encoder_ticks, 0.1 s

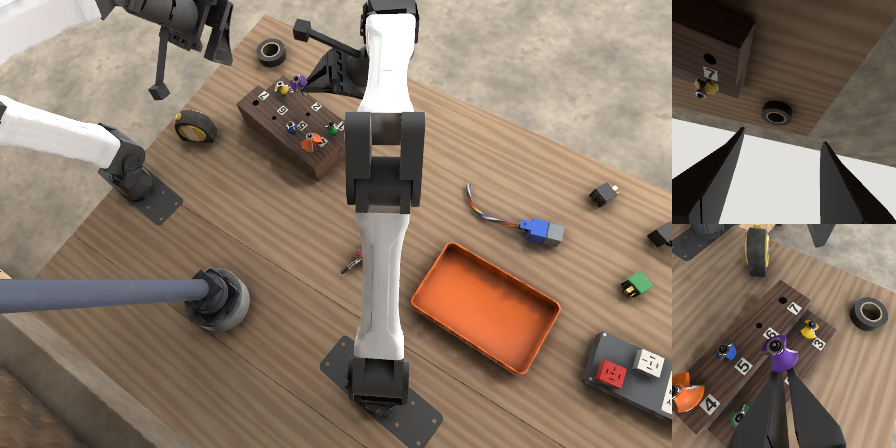R joints 35 56 43 75 46 81, 382 112 110, -34 61 -71, 73 65 21, 7. L joints -1 -23 126 44 90 6, 327 300 123, 55 1 -84, -10 99 -5, 75. Camera 42 -332 775, 23 32 -92, 64 -76 -10
2450,2684,2535,2904,2569,2973,7,2040,1788,3482,2544,3076,2117,75

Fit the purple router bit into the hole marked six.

2470,2659,2520,2890,2638,2836,2,2040,1788,3482,2544,3076,2117,75
